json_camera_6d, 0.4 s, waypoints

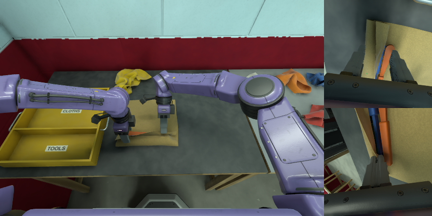R 7 97 660, 0 96 29, 0 -29 96, 2. L -149 111 640, 0 65 76, -1 -76 65, 50. Base. Head 0 54. Camera 638, 0 -58 -81
{"right": {"position": [0.007, 0.097, 0.660], "rotation": [-1.000, 0.002, 0.000, -0.001, -0.294, 0.956], "gripper": 0.002}, "left": {"position": [-0.149, 0.111, 0.640], "rotation": [-1.000, 0.009, -0.012, -0.014, -0.762, 0.647], "gripper": 0.050}, "base": [0.000, 0.000, 0.000], "head": [0.000, 0.951]}

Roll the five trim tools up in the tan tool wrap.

{"right": {"position": [0.007, 0.096, 0.661], "rotation": [-1.000, 0.000, -0.003, -0.003, -0.197, 0.980], "gripper": 0.000}, "left": {"position": [-0.147, 0.126, 0.650], "rotation": [-1.000, 0.014, -0.004, -0.014, -0.814, 0.581], "gripper": 0.053}, "base": [0.000, 0.000, 0.000], "head": [-0.003, 0.949]}
